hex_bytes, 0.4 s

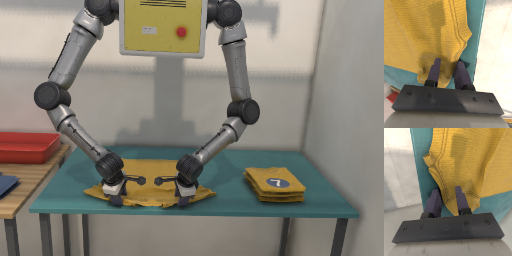R -10 640 1192, -15 91 40, -31 -42 85, 32. L -242 640 1180, 11 91 41, -22 42 -88, 31. Base. Camera 668, 1 29 96, 100 -5 0

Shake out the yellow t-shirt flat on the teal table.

8037F473B83E7C08A07FC80B8157367BE7C776B7EA800800800
